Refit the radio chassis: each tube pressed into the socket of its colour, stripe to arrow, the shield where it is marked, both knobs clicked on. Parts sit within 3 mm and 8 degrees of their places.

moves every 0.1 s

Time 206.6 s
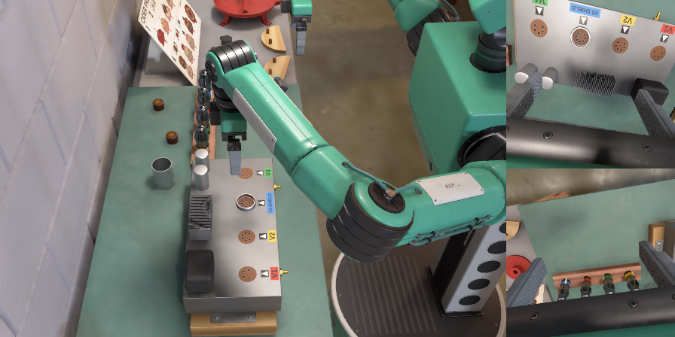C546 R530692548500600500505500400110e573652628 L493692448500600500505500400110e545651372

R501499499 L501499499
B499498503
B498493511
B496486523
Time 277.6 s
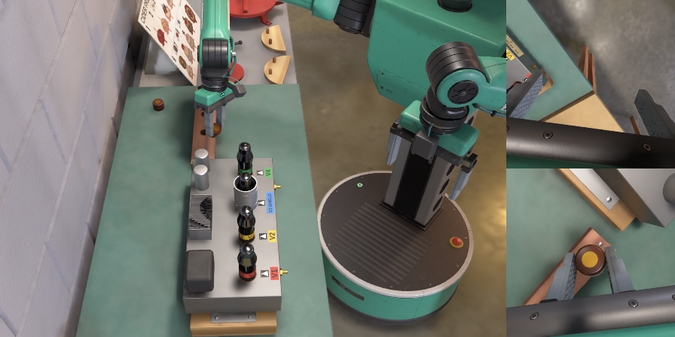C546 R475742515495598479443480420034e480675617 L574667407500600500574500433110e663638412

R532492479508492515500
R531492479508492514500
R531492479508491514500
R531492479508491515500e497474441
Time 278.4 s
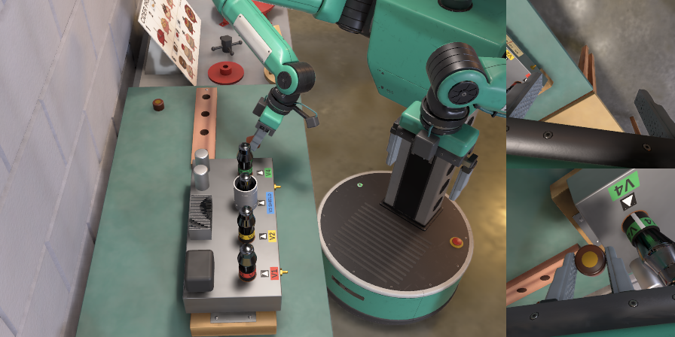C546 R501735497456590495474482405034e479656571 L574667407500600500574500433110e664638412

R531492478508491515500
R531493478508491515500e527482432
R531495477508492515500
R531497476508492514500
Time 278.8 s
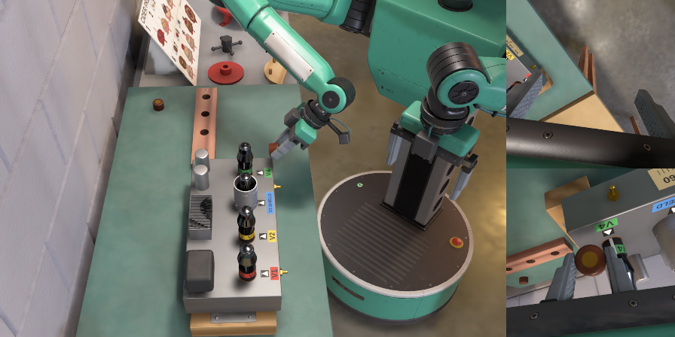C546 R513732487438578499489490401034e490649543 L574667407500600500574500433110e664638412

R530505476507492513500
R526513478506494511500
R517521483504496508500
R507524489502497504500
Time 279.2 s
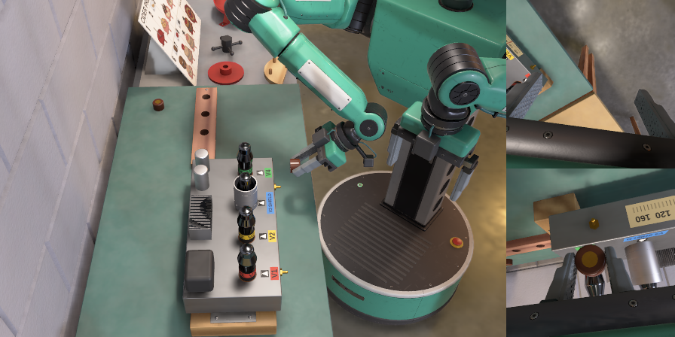C546 R526737476424565499501499400034e503651521 L574667407500600500574500433110e664638412

R500521496501498502500
R498513500
R499506501
hold
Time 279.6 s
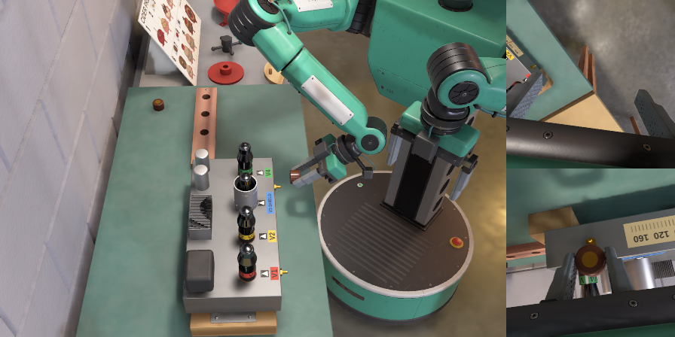C546 R525743475423563498502501400034e504656517 L574667407500600500574500433110e664638412

hold
hold
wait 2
R499500502
R499500503
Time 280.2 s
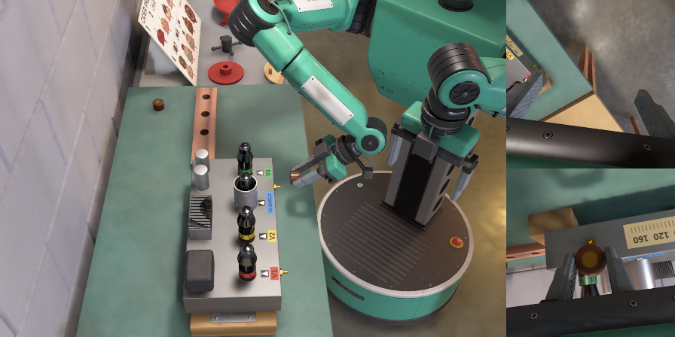C546 R525744475423563498502501400034e504656517 L574667407500600500574500433110e664638412

hold
hold
hold
R499504501
R499509501
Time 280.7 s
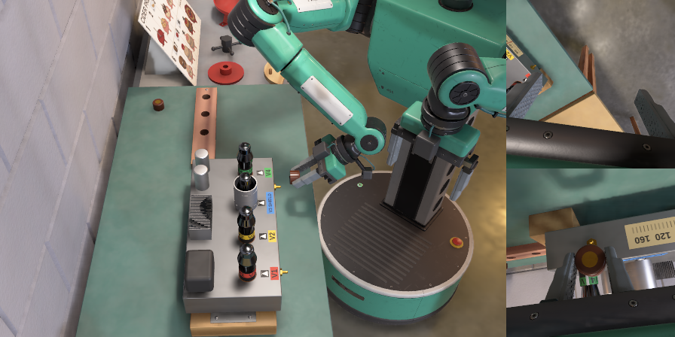C546 R525744475423563498502501400034e504656517 L574667407500600500574500433110e664638411

R498513501
R496513501
R494512501
R494510501
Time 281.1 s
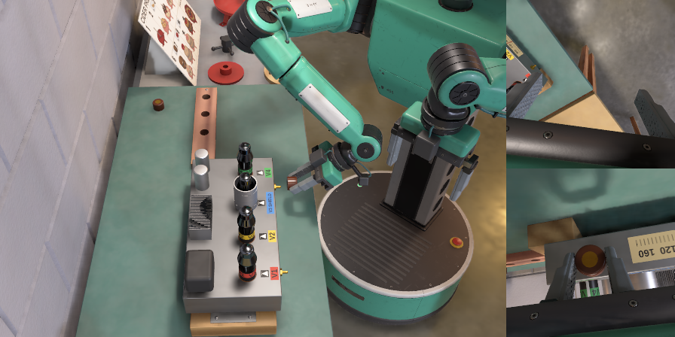C546 R524749475423563498502501400034e503660516 L574667407500600500574500433110e664638411

R493507502
R492504502
R492501501
R492499501
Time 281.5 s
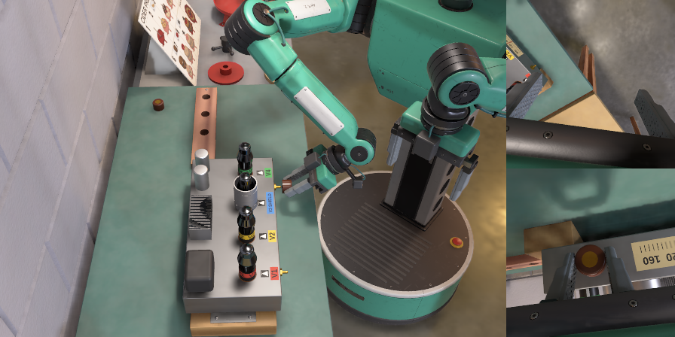C546 R520752475423563498503501400034e502661517 L574667407500600500574500433110e664638412

R490499501
R489499501
R487499501
R488499501
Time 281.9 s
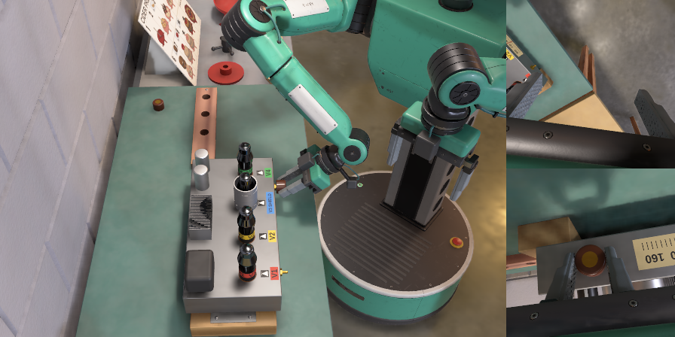C546 R517752475423564498503501400034e500660519 L574667407500600500574500433110e664638412

R485499501
R482499501
R482499501
hold
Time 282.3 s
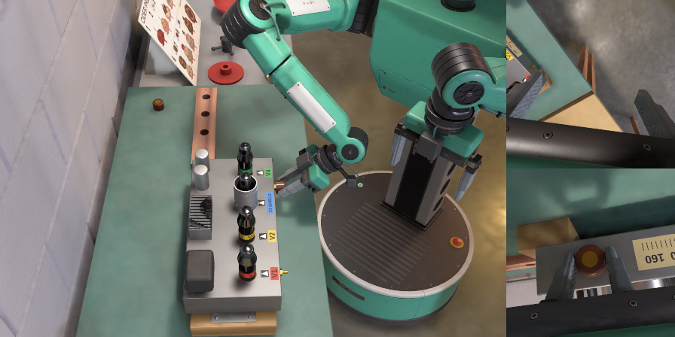C546 R517752475424566498503501400034e499660521 L575667407500600500575500433110e664638412

R483499501
hold
R484499501
R493499501
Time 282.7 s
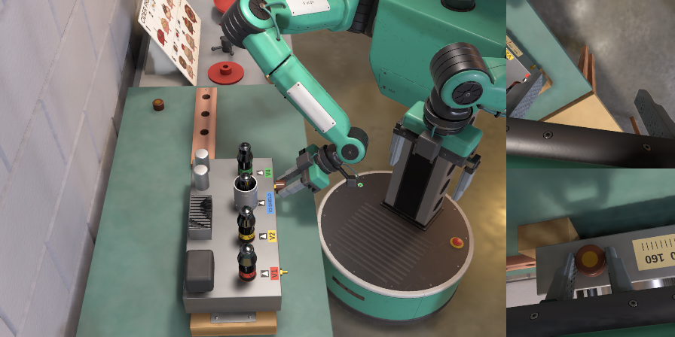C546 R517752475424566498503501400034e499660521 L575667407500600500574500433110e663638412

R501499502
R503499502
R502499503500500502500
hold
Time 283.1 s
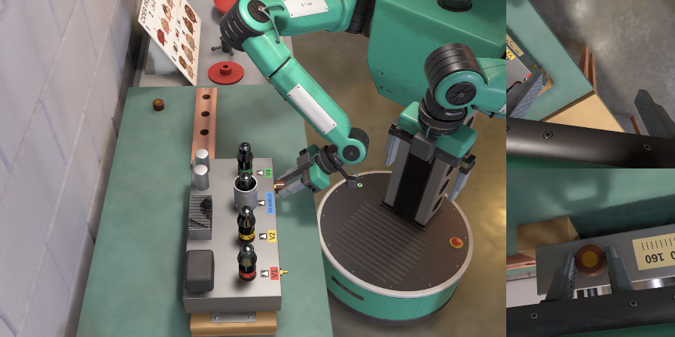C546 R517752475423564498503501400034e500661519 L573668407500600500574500433110e663638411

R501499503
R501499503500500501520
R502499502
hold
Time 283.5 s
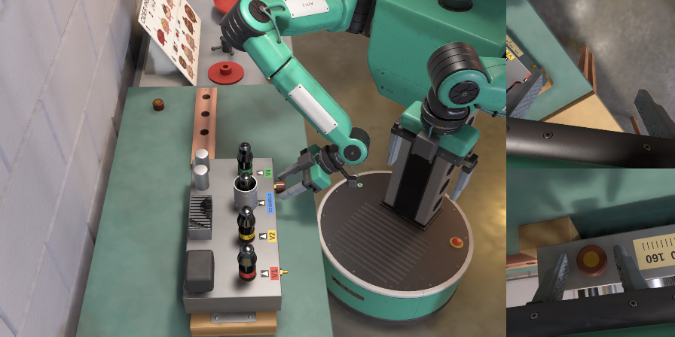C546 R517752475423564498503501400054e500661519 L574667407500600500574500433110e664638412

hold
R501500501
R506499501
R510496502
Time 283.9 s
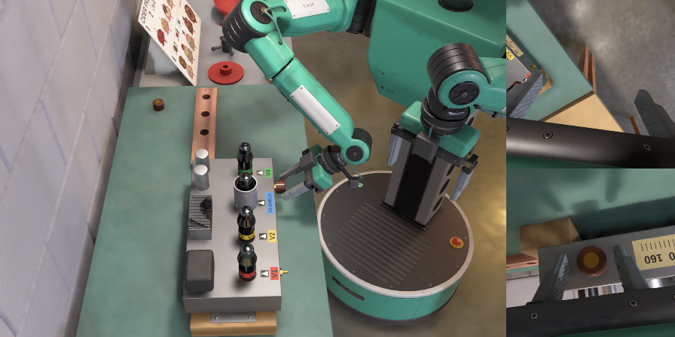C546 R519752475423564498503501400054e501661518 L574667407500600500574500433110e664638412

R510484504499501500500
R505472508497503499500
R494468517494507498500
R485470525491510497500
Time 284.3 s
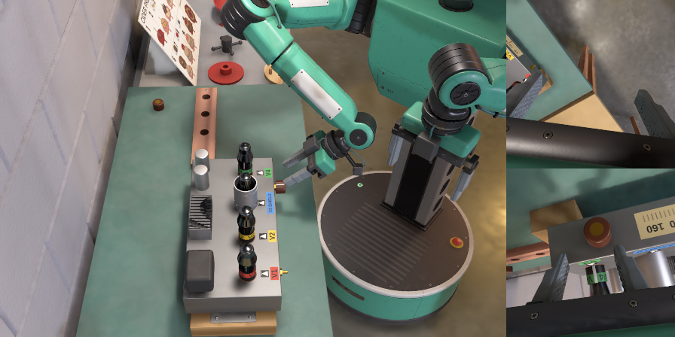C546 R519742480424565499496495400054e499655523 L574667407500600500574500433110e664638411

R480479529488512497500
R479488528487513497500e479493539
R478495526486514496500e480497539
R479498524486514496500e480502539
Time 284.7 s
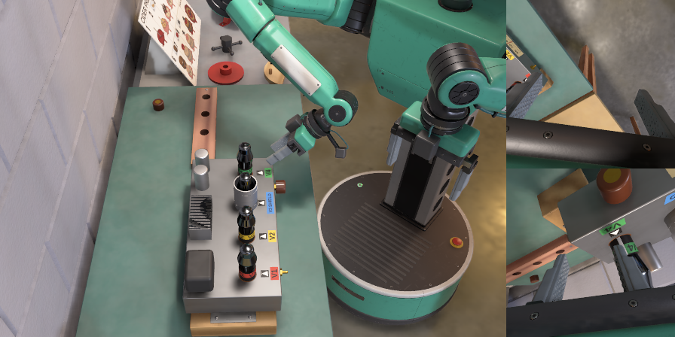C546 R510737491428569500477476406054e490651539 L574667407500600500574500433110e664638412

R479499524486514496500
R479501525487514496500
R479502524487514496500
R479503524487514497500
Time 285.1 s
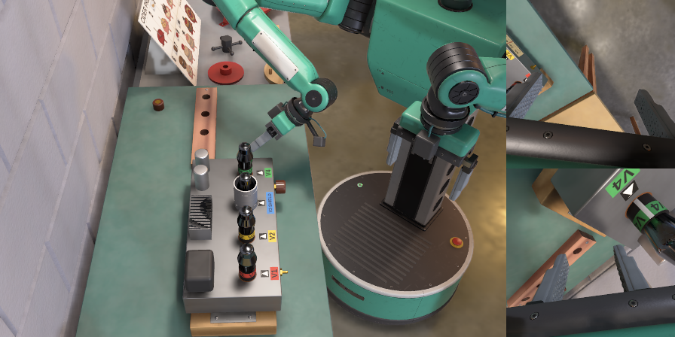C546 R501738500432574500457461419054e482654557 L574667407500600500574500433110e664638412

R479504523487513497500
R479504523486513496500
R479503522486513496500
R479503523487514496500e495512546
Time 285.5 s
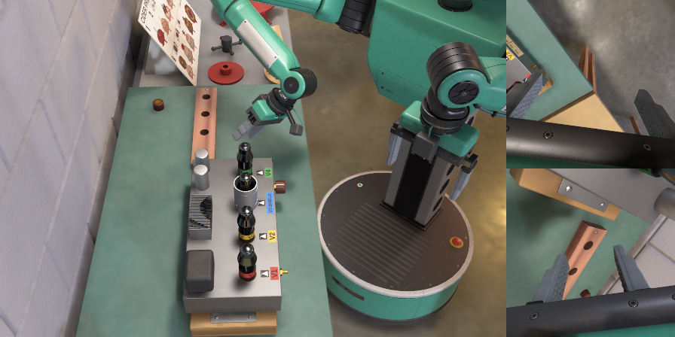C546 R493740509436577498442450435054e477660577 L574667407500600500574500433110e664638412

R479504523487514496500e498512545
R479503522487514497500
R480503522486513497500
R480504522486513496500e503530553
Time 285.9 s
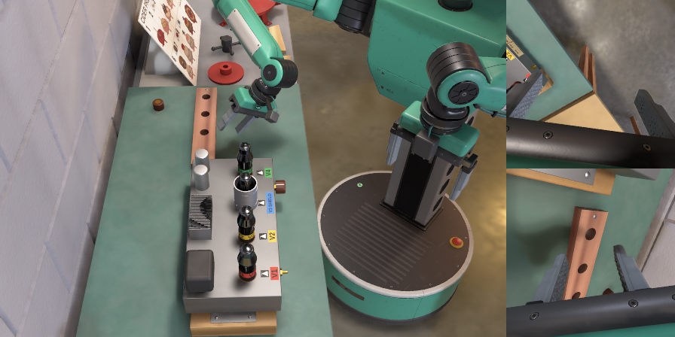C546 R484742518440580495429444459054e477666597 L574667407500600500574500433110e664638411

R479504523486514496500e507530550
R478503522487514496500
R479502522487514496500
R479502522486513497500
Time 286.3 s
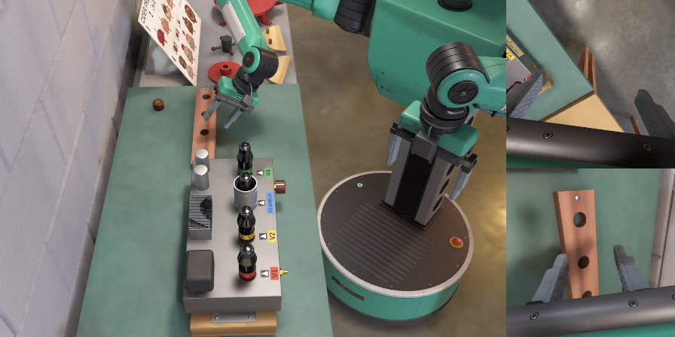C546 R474744528444582491418443489054e481677619 L574667407500600500574500433110e664638412

R479503521486513497500
R479503521487514496500
R479503522487514496500
R480503522487513497500
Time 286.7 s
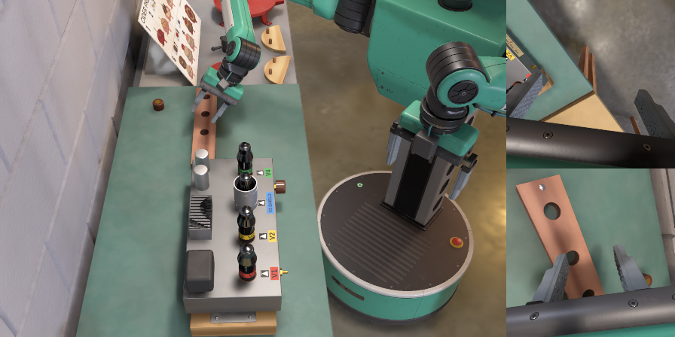C546 R465746538446583485416449517054e489684635 L574667407500600500574500433110e664638412

R479502521486513497500
R479502521486514496500
R479503521487514496500
R479503521487513496500
